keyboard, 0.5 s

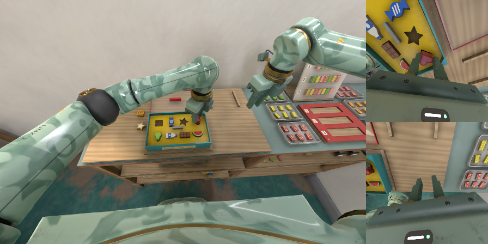R 267 342 313, 0 100 0, 95 0 32, 25. L 59 410 303, 0 100 1, 60 -1 80, 32. Base. Camera 488, 0 83 56, 100 0 0

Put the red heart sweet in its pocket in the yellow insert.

L> f9 s1 x5
